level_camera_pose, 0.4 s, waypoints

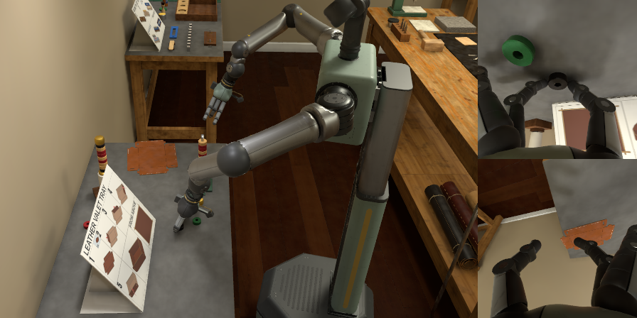R -77 1107 1890, -41 91 5, -12 0 -99, 53, tips 0 -36 145, 23 103 129, 0 35 146, -23 101 131. L -175 1273 1332, -33 94 10, -30 -1 -95, 32, tips 0 27 145, 23 -102 129, 0 -23 147, -23 -103 129. Base. Camera 1291, 2 59 81, 100 -4 0
R481777723459591505488500401053t500500500i500500500m500500500r500500500 L456818583467594510470499405032t500500500i500500500m500500500r500500500 B500500500

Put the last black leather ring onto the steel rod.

R481777723459591505488500401054r500503498 L457817583467594509472499404013t500489497i500503503m500514495r500503503
